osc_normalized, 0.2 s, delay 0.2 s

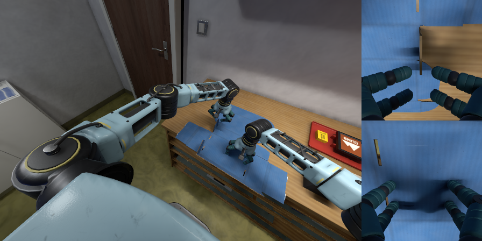R 505 -47 837, 0 0 -100, 1 100 0, 76, tips 19 -46 131, 19 46 131, -19 46 131, -19 -46 131. L 636 120 896, 14 0 -99, 3 100 1, 23, tips 19 20 109, 19 -20 109, -19 -20 109, -19 20 109. Base. Camera 114 43 1423, 54 36 -76, 56 -83 0

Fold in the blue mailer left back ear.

[0.000, 0.000, 0.000, 0.000, 0.000, 0.000, -0.34, -0.006, 0.003, -0.002, 0.000, 0.000, 0.000, 0.000, 0.000, 0.000, 0.000, 0.000, 0.000, 0.000, -0.005, -0.140, 0.000, 0.000, 0.000, 0.58, 0.000, 0.000, 0.000, 0.000, 0.000, 0.000, 0.000, 0.000, 0.000, 0.000, 0.000, 0.000, 0.000, 0.000, 0.000]
